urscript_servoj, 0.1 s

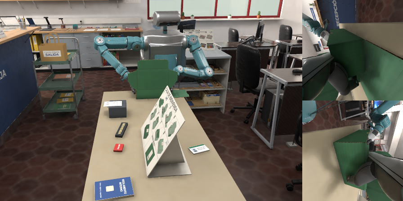R joints -12 99 -23 133 -49 -9 57, 403 -292 34, 69 -5 -72, 8 100 0, 26, tips 16 37 124, 21 80 125, 4 76 125. L joints 41 24 -72 123 3 -56 -26, 428 -48 25, 78 -7 -63, 9 100 0, 0, tips 17 -35 107, 20 -49 106, 7 -47 66. Torso joints 230. Base. Camera 2173 -489 715, -91 16 -39, 18 98 0
servoj([-0.2088, 1.7215, -0.4042, 2.3193, -0.8472, -0.1547, 0.9984]) # right
rq_move(185) # right
set_thumb([0.016, 0.037, 0.124]) # right
set_index([0.021, 0.080, 0.125]) # right
set_middle([0.004, 0.076, 0.125]) # right
servoj([0.7099, 0.4134, -1.2537, 2.1463, 0.0527, -0.9807, -0.4566]) # left
rq_move(255) # left
set_thumb([0.017, -0.035, 0.107]) # left
set_index([0.020, -0.049, 0.106]) # left
set_middle([0.007, -0.047, 0.066]) # left
set_torso([0.230])
set_base([0.000, 0.000, 0.0000])

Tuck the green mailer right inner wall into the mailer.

servoj([-0.2117, 1.7219, -0.4006, 2.3185, -0.8448, -0.1550, 0.9969]) # right
rq_move(255) # right
set_thumb([0.018, 0.061, 0.113]) # right
set_index([0.021, 0.061, 0.122]) # right
set_middle([0.004, 0.067, 0.123]) # right
servoj([0.6903, 0.4181, -1.2598, 2.1371, 0.0141, -0.9569, -0.4534]) # left
set_thumb([0.021, -0.056, 0.094]) # left
set_index([0.023, -0.034, 0.096]) # left
set_middle([0.007, -0.046, 0.065]) # left
set_base([0.000, 0.000, -0.0001])
